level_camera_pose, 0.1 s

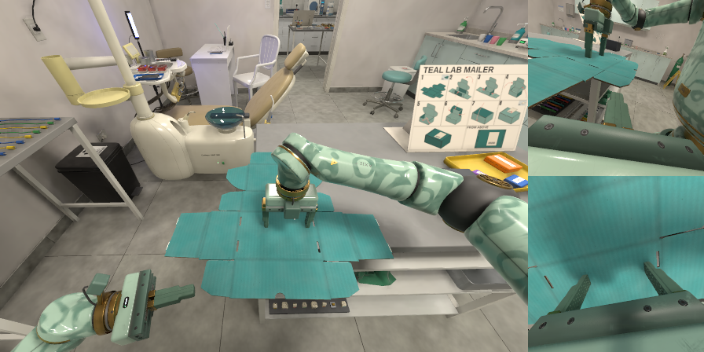R 59 429 285, 0 100 0, 100 0 -1, 95. L -158 454 132, 96 8 26, 26 0 -96, 0. Base. Head 0 43. Camera 1294, 0 68 73, 100 0 0
R515607321500600500600500499095 L461613283596508526526500404000 B500500500 E500500

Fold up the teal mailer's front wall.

R515609321501600500600499499096 L470617283595502531531499405000
